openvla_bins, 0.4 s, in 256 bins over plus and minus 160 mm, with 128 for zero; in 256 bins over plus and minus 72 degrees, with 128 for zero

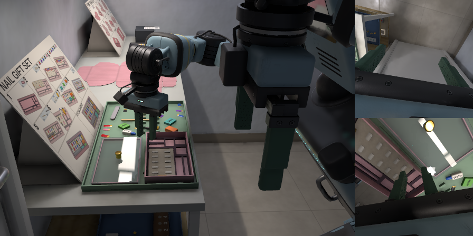R -85 42 932, -2 89 45, -89 -22 40, 30. L 88 31 384, -2 89 46, 5 46 -88, 110. Base. Camera 536, 2 -89 -46

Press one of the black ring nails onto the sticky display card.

94 85 207 127 171 150 69 128 128 128 128 128 128 255 128 128 128
